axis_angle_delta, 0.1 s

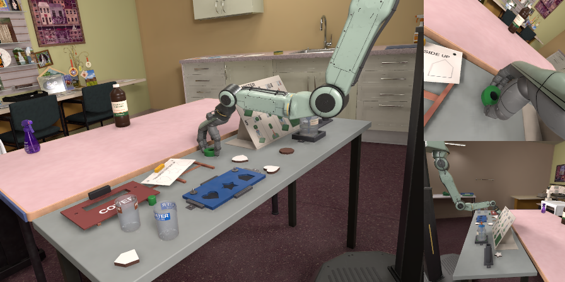R 599 -306 19, 0 0 -100, 67 -74 0, 51, tips 20 20 149, 31 90 150, 8 91 150, -13 50 70. Base. Camera 480 940 458, 9 -95 -31, -99 -6 -9

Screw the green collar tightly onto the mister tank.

position: 0.0 0.0 0.7; gripper: 3.6; thumb: 0.2 2.6 -0.5; index: -0.2 -1.3 -0.2; middle: 0.0 -1.3 -0.3; ring: 0.0 0.1 -0.2
base: 0.0 0.0 0.0
